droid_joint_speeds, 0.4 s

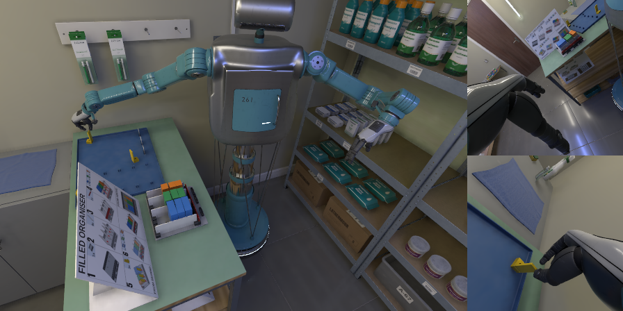R joints -47 36 70 61 24 -53 27, -143 -807 93, -34 2 -94, -7 -100 0, 5, tips 15 32 125, 16 61 126, 6 43 75. L joints 29 63 -9 109 95 -86 -37, 400 330 302, 0 0 -100, -42 91 0, 96, tips 15 12 123, 21 -106 124, 4 -106 125. Torso joints 449. Base. Camera 1044 -264 857, -76 15 -63, 14 99 6

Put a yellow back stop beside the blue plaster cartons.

[0.12, 0.03, -0.09, -0.19, -0.07, 0.13, 0.02, 0.95, 0.000, 0.000, 0.000, 0.000, 0.000, 0.000, 0.000, 0.000, 0.000, 0.00, 0.00, 0.00, 0.00, 0.00, 0.00, 0.00, 0.00, 0.000, 0.000, 0.000, 0.000, 0.000, 0.000, 0.000, 0.000, 0.000, 0.000, 0.000, 0.000, 0.000]
